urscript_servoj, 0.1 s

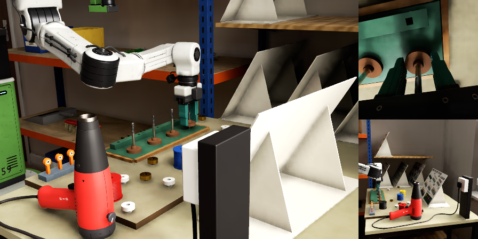R joints 19 74 -97 118 73 -91 100, 722 262 54, 0 0 -100, 1 100 0, 43. Torso joints 364. Base. Camera 1597 -908 484, -59 76 -28, 79 61 -3
servoj([0.3275, 1.2994, -1.6897, 2.0590, 1.2750, -1.5949, 1.7503])
rq_move(138)
set_torso([0.364])
set_base([0.000, 0.000, 0.0000])

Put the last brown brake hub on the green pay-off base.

servoj([0.3283, 1.2820, -1.7086, 2.0476, 1.2502, -1.5835, 1.7442])
rq_move(165)
